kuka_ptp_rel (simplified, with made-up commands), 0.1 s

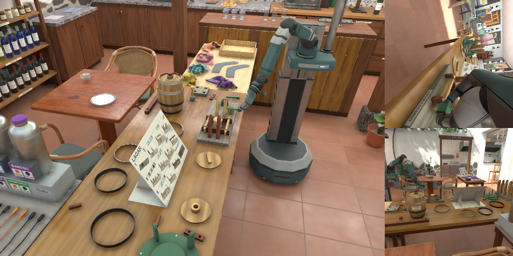R joints 41 56 98 -27 -47, 539 -442 102, -1 -58 -82, 99 -10 6, 7, tips 15 30 124, 16 59 126, 6 44 67. Torso joints 758. Base. Camera 2135 -518 1049, -81 -12 -57, -15 99 0

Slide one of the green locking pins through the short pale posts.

PTP_REL {A1 0.10, A2 0.05, A3 -0.54, A4 0.95, A5 0.39}
GRIP(0.0)
